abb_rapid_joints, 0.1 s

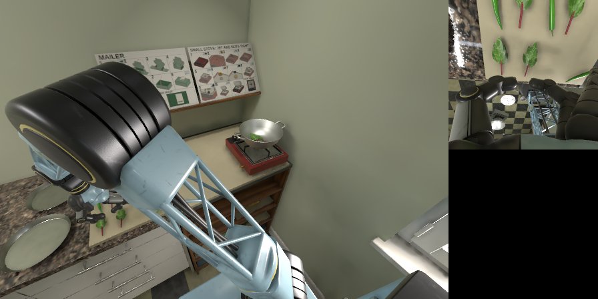R joints -52 29 -14 100 3 55 121, 553 417 95, 0 -9 -100, 13 -99 9, 21, tips 0 -23 158, 30 124 157, 0 21 161, -30 124 157. Torso joints 472. Camera 17 166 724, 70 -35 -63, -45 -89 0
MoveAbsJ [-52.4,28.6,-13.8,100.3,2.8,55.1,121.2], vmax, fine, tool0;
g_MoveTo 20.7;
Set_thumb [0.0,-23.0,157.5];
Set_index [30.3,124.4,157.1];
Set_middle [0.0,21.0,160.7];
Set_ring [-30.3,124.5,157.0];
Set_torso [471.5];

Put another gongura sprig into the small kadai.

MoveAbsJ [-53.8,32.1,-12.7,97.6,4.3,53.6,123.1], vmax, fine, tool0;
g_MoveTo 20.6;
Set_thumb [0.0,-22.8,157.9];
Set_index [30.3,124.3,157.0];
Set_middle [0.0,21.1,160.6];
Set_ring [-30.3,124.1,157.6];
